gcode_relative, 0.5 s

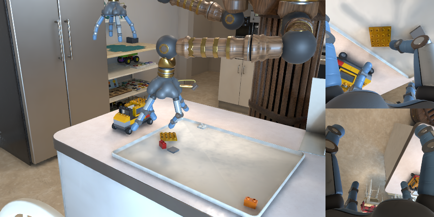R 751 -350 1232, 0 0 -100, 0 100 0, 195, tips 0 -110 179, 109 0 179, 0 109 179, -109 0 179. L 732 306 993, 3 -7 -100, -41 91 -8, 69, tips 0 44 177, 139 0 163, 0 -44 177, -143 0 160. Base. Camera 1128 1309 1439, -35 -87 -35, -93 37 1

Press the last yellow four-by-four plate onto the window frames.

T2 G91 G1 X-11.3 Y3.7 Z-1.7 A1.9 B0.8 C-20.0 S68.9
T2 M100 (index) -2.4 0.0 2.0
